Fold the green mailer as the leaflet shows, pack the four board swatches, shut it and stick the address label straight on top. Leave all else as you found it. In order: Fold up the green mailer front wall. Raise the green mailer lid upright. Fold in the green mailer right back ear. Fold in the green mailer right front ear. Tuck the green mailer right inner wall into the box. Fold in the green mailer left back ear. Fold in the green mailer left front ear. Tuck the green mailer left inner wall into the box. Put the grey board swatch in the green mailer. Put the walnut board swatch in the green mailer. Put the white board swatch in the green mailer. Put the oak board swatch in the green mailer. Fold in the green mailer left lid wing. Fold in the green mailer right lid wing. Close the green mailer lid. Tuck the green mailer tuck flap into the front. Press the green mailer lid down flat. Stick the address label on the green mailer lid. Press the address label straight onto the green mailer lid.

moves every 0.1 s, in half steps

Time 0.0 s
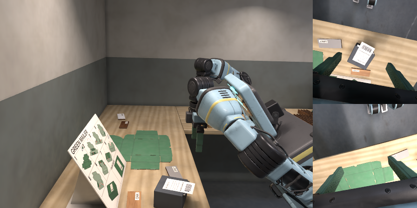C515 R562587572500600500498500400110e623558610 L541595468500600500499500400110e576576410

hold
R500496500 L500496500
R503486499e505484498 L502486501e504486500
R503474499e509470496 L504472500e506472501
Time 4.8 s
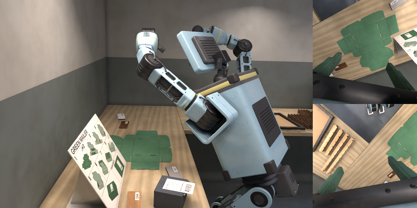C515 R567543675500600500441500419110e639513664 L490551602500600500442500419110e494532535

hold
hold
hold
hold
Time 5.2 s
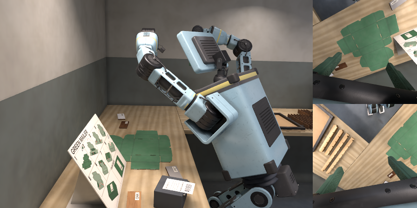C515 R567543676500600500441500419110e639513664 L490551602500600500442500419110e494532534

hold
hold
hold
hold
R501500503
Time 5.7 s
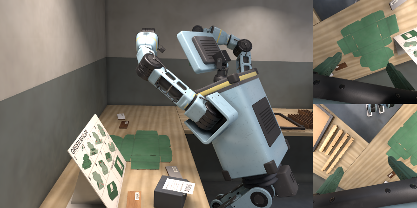C515 R567543676500600500441500419110e639513664 L490551602500600500442500419110e494532534

R505502507501504503500
R512504515501508503500
R519504523500512504500e522502500
R525506531501516507500e530502498
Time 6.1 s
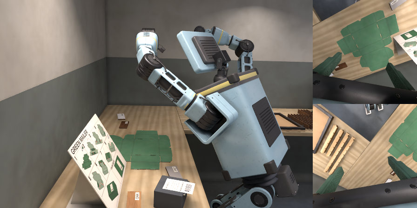C515 R570544680497600501435499424110e642514665 L490551602500600500442501419110e494532534

R530510538501520507500e538508501
R535514542500522509500e543512504
R541518548502524510500e550514503
R546524550501526512500e555518503
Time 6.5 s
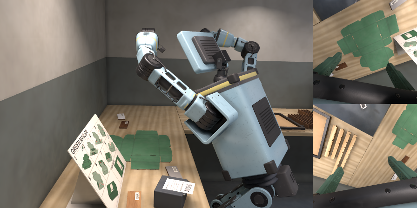C515 R578547689490600502423494436110e652516665 L490551602500600500442501419110e494532534

R548530551498528513500e558524505
R550538552495528513500e560530506
R551546553495530515500e562536507
R551554550493530514500e562542507
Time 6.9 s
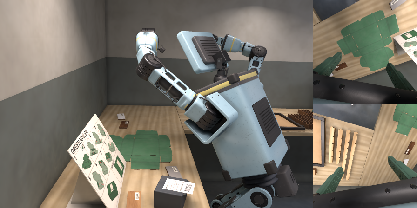C515 R589557701480598502412483455110e665523666 L490551602501600500442501419110e494532534

R547560544491528513500e558546509
R540568536488526514500e555552510
R532576530487524516500e553556511
R522584523486522515500e547560513
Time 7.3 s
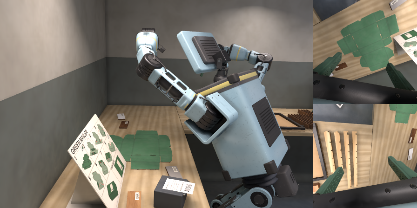C515 R597573708468595498408469475110e678534669 L490551602500600500442501419110e494532534

R513588514486520515500e540564514
R501588503483516516500e535566515
R489586495481514515500e527566518
R479584485482512513500e517566520
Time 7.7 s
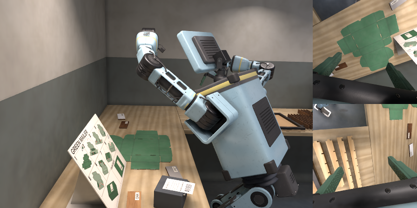C515 R597592708457590490411456491110e685549672 L490551602500600500442501419110e494532534

R468582475482508513500e510566521
R461574467482504513500e505562521
R457566460483502511500e498558521
R454560454483500511500e494556521
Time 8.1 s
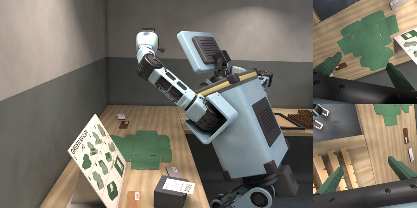C515 R588608700448583479415447500110e686563677 L490551602500600500442501419110e494532534

R451552450486498511500e489552521
R452542449487498509500e486542520
R455536448487498507500e481538520
R458530450487496507500e482532518
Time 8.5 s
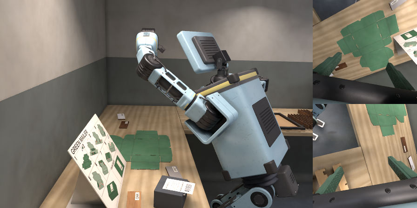C515 R577617688443577470419442505110e683573682 L490551602500600500442500419110e494532534

R463524454490494506500e483526516
R470520458491496504500e486522515
R474514462493496505500
R480510469495496504500
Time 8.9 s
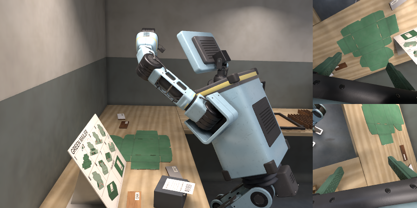C515 R571621679441572463421439505110e680578685 L490551602500600500442500419110e494532534

R487508478496498503500
R491506487497498501500
R496502494
hold
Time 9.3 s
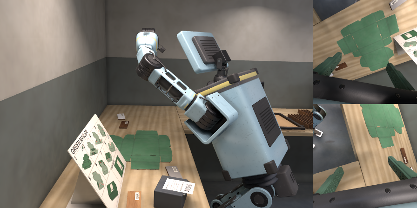C515 R569622677441571462422438506110e678579686 L490551602500600500442500419110e494532534

R500500500
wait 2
R492504471496496500460 L495544497498488495460
R483508442493492501460 L487590495496476487500
R477510430493490501460 L481608493495472484500
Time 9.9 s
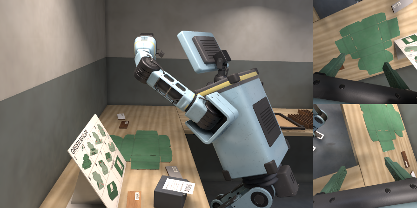C515 R568623670442570458422438505087e676581687 L489560602505600499449501414085e490537533

R478508433492490503460 L483604494497472485500e467548476
R483508433492490503460 L487602495497472485500
R483508433493490501464 L488600496496472487500
R481508432493490501500e468520515 L487602495496472487500
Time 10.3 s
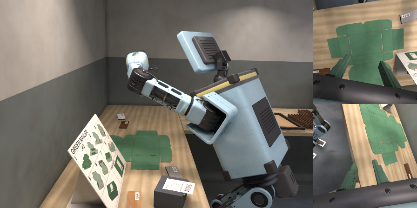C515 R563624655445567450422437502030e671586690 L486583601516599498469503405070e483548528

R480510434492488503500 L483602494497472485500
R480508434492488503500 L485602495497472485500
R483510433493490501500 L486602497496472487500e484548487
R483510433493490501500 L486602497496474487500e487548491
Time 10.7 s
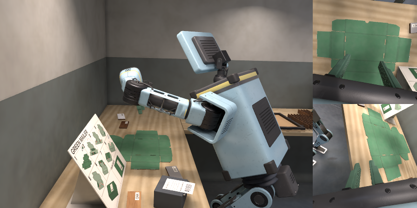C515 R559626641449563442423436500022e662591693 L483606600528596499491502400070e479560525

R483508437493490501500 L487594495496476487500e488548492
R489504461495494502500 L490560497498484490500
hold
hold
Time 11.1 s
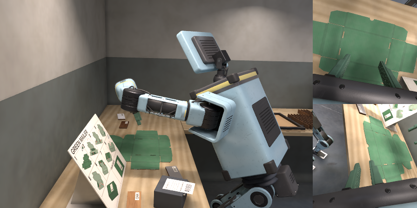C515 R556627632451560437423436498022e656595694 L480620599535594501503500400070e477567523

L503498499
hold
R500506500 L494506499
R513534497 L470534501
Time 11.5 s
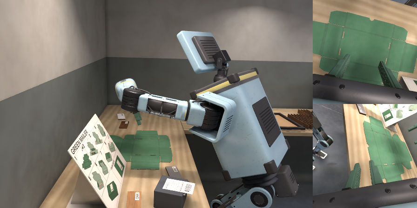C515 R557628632451560437424436498022e656595694 L480620599534594501503500400070e477567523

R525562495 L443564502
R529574492501500498500 L429580502
R529576492 L428582501
R523572494 L428582499499500502500
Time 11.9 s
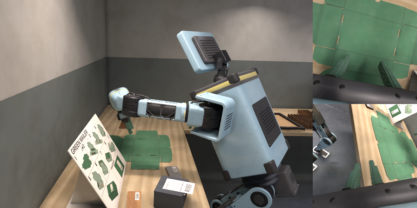C515 R562643630451560437423436498022e661598692 L466636599535594501502500400070e477577528

R518568496 L435580500
R508560497 L459574501
R498550499 L483562503
R497530501 L495536502
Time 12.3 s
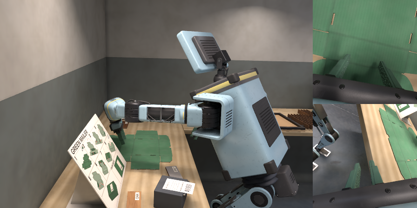C515 R564656629451560437423436498022e661602691 L457652599534594500502500400070e479586535

hold
hold
hold
L500502500
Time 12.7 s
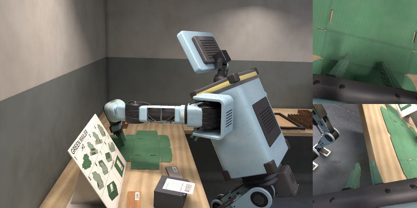C515 R564657630451560437423436498022e661603691 L457653599534594501502500400070e479586536

L500512500
L500522500
L500524500
L500520500
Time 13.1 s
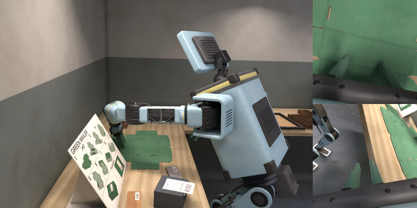C515 R564657629451560437423436498022e661603691 L457656599534594501503500400070e479588536

L500522500
L500518500
hold
L500516500
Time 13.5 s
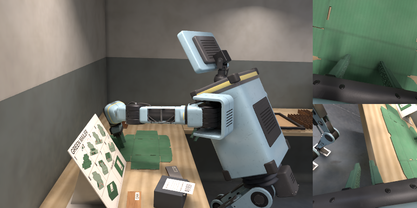C515 R564657629451560437423436498022e661603691 L457656599534594501503500400070e479588536

hold
L503514504
L518514518
L535514538
L554514552
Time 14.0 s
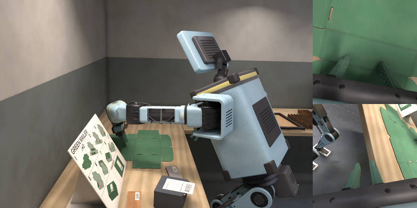C515 R564657629451560437423436498022e661603691 L460656604533594501503500400069e480588538

L565514558
L571514559
L578514558
L581514553
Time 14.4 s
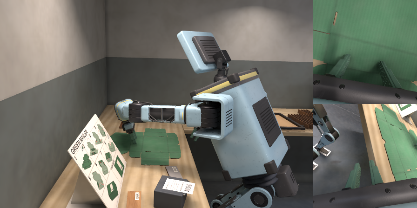C515 R564657629451560437423436498022e661603691 L475656616533594501503500400070e482588545

L584516547
L583516540
L583514531
L577512521
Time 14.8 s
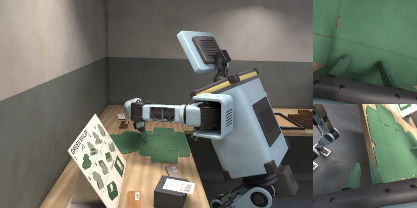C515 R564657629451560437423436498022e661603691 L490656624533595501503500400070e484588549

L570512513
L561514509
L550514503
L535514502
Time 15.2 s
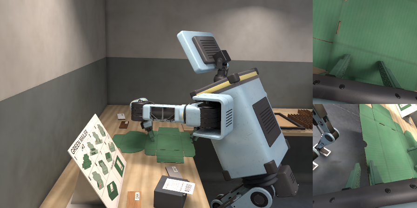C515 R564657629451560437423436498022e661603691 L501656626532595500503500400070e485588550

L518514500
hold
hold
R489506490502506501500 L507516499
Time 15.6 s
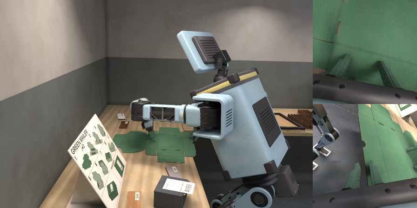C515 R564657629451560438423436499023e661603691 L501656626533594501503500400070e485588550

R480508481502510501500
R480500486e479508505 L507516499499500493500
R484486496 L507516499499500488500
R487466500 L507516499500500487500
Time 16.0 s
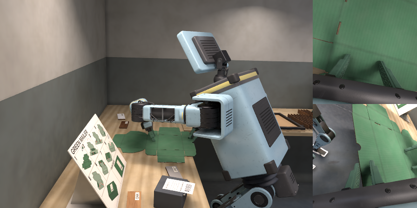C515 R560655627448561440423436501023e658604691 L501656626537593501503500400070e485589550

R485448499 L507516499499500488500
R475430501 L507516499499500488500
R466416501 L507516499499500488500
R459410501 L507516499499500488500
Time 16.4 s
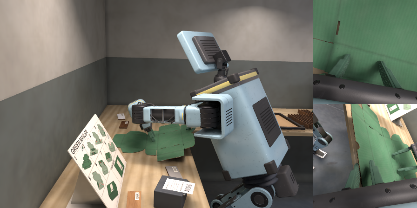C515 R556639627448561440423436501023e654601693 L501656626544590501503500400070e485592551

R454412501 L507516499499500488500
R450414501 L507516499499500488500
R444418500e435486514 L507516499499500488500
R436424501
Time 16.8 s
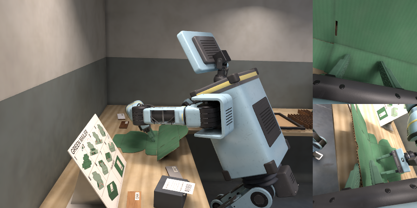C515 R544621627448561440423436501023e642599696 L501655626551586501503500400070e486594551

R432432501
R425440502
R420446502
R416456502
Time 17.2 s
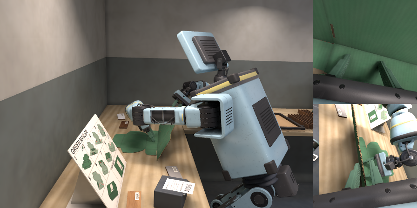C515 R528609627449561440423436500023e624597696 L501655626551586501503500400070e486594551

R411464504499502502500
R408472505e419486483
R413480503e427486481
R447492502e455492486
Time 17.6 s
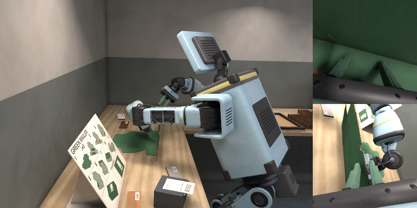C515 R509603628448561440423436501023e605594693 L501655626551586501503500400070e486594551

R487500503499500502492
R533508501
R564516501500502500484
R576522501
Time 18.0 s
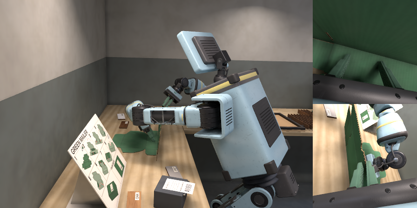C515 R518604627448560440424435502008e610595694 L501655626551586501503500400070e486594551

R576534501501500498495
R573544501
R569550501
R566556502
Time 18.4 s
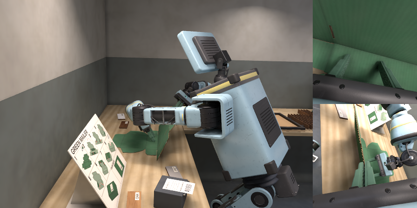C515 R535610627448560439424435502003e627597697 L501655626550586501503500400070e486594551

R557558502
R532544503
R508530502 L507512499
R517544502 L505488498
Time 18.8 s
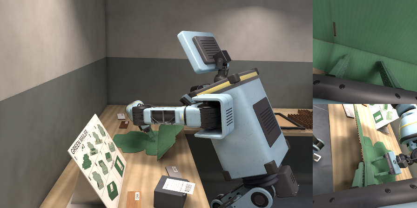C515 R543617627448560439424435502003e638598697 L501655626550586501503499400070e486594551

R538568501e552502495 L507462499499502497500
R548576498e558502492 L514452498499510506500
R547576499503502499490 L529464497502520514500
R535574498501508498500 L534476499503524517500
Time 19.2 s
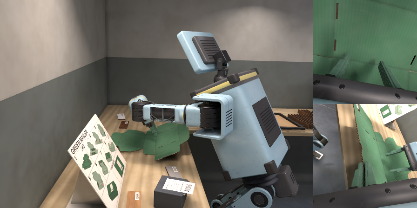C515 R552633627446560441425434502004e650600695 L506647625545589497493500400070e485588551

R522568496500514496500 L532478498503522517500
R513548496501518494500 L530490498502518514500
R507528495500522496500 L530508498502514510500
R503528495500518496500 L529528497502510505500
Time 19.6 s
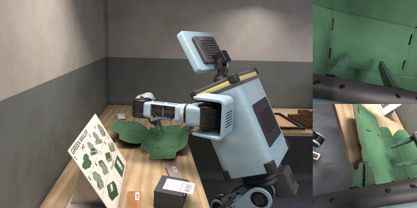C515 R555642625439560449425435513004e655602693 L513646625535593493480500402070e486585553

R502534496499510497500 L522544496
R501524498499504497500 L513544497
L504536500e504512506
L500532500
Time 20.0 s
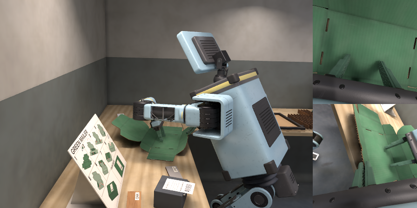C515 R555645625437560450426435515003e655605692 L515655625535594493479500402070e486588554

L500530500
L498522499
L498522499
hold
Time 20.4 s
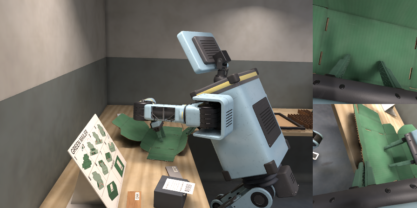C515 R555646625437560451426435515003e655605692 L515656625535593492479500402070e487589554

hold
R503498499
R491496504499500497527
R472488511499498497500
R464488513499496497500 L498520499
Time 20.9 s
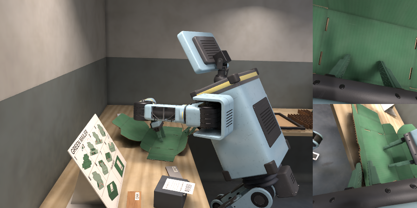C515 R553645625438561450425435514023e653606692 L515656625535594492479500402070e487589554

R475492510
R473490509 L501520498500500500500
R452480511 L501520498
R430482514e441510506
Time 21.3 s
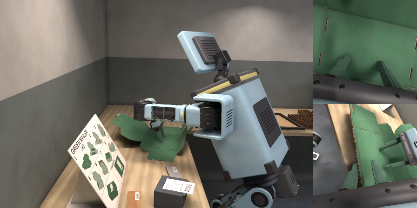C515 R547642627440561449424437514031e647607693 L515656625534594493479500402070e487589554

R422494516e436514503
R425516516e441522497
R432534515e448528492
R450532510e463522493
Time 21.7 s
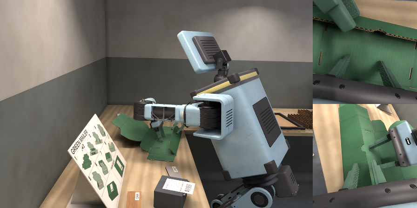C515 R533645630440561449424437514031e634611693 L515656625534594493479500402070e487589554

R472518506
hold
R484514505
hold
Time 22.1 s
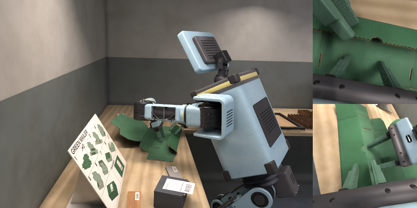C515 R531646630440561448423437514031e633611693 L515656625534594493480500402070e487589554

hold
hold
hold
hold
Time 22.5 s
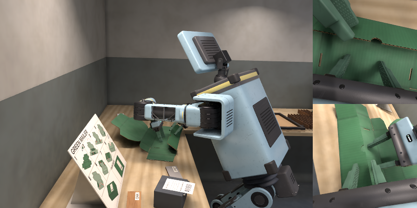C515 R531646630440561448423437514031e633611693 L515656625534594493480500402070e487589554

hold
hold
hold
hold
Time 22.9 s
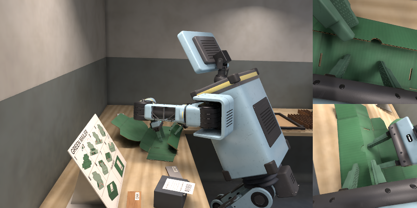C515 R531646630440561448423437514031e633611693 L515656625534594493480500402070e487589554

hold
hold
hold
hold
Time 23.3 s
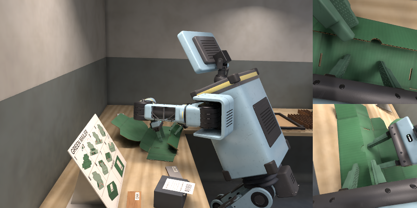C515 R531646630440561448423437514031e633612693 L515656625534594493480500402070e487589554

hold
hold
hold
L504514497
L501482489
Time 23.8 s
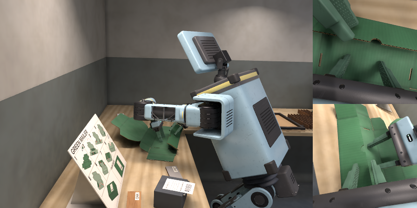C515 R531646630440561448424437514030e633612693 L515656625534594493480500402070e487589554

L497446479499498497535
L489434474503482495500
L487448473506466492500
L481462472508456488500
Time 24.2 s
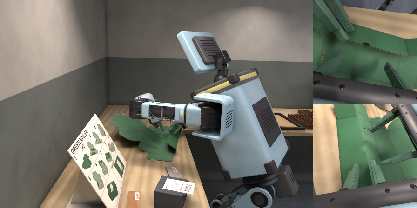C515 R529646631439561449424436514029e632612693 L513644619537593500493502400105e482584544

L477472470507450486500
L475476469506448488500e477492412
L475476469508448488500e483490415
L473474468508448488500e488492413
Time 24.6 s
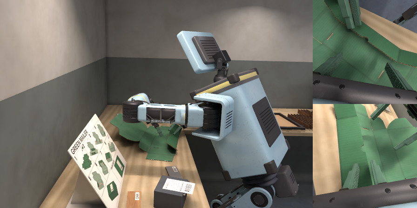C515 R529646631439561449425436514029e632612693 L508638613541589521532507405105e476582525

L473474468506448488500e493494409
L471474469509450487500e499494414
L472476468509450487500
L472476468508448488500
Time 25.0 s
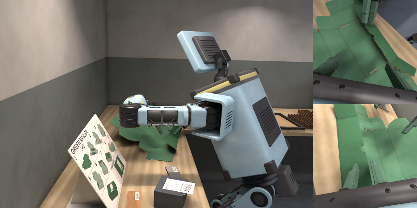C515 R529646631439561449425436514029e632611692 L502632606537583542567508426105e476581506

L472476468506448488500
L469476468506450488500
L466476469508450488500
L464480473508448488500
